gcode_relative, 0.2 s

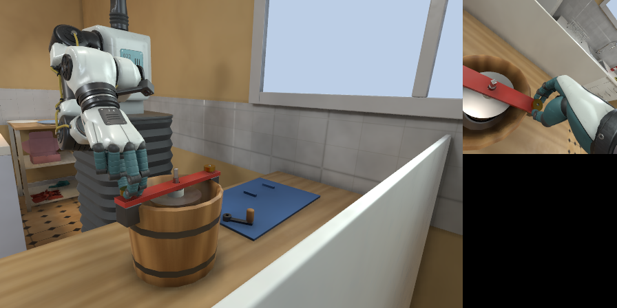R 586 -307 201, 0 0 -100, 100 -7 0, 20, tips 15 28 124, 24 63 125, 6 64 125, -10 40 61, -21 39 55. Base. Camera 986 -513 366, -62 75 -23, 76 65 4

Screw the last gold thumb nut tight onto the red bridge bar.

G91 G1 X0.1 Y-0.1 Z-0.9 A-0.2 B0.0 C-21.7 S5.4
M100 (ring) 0.0 -0.1 -1.4
M100 (little) -0.2 0.5 -1.2
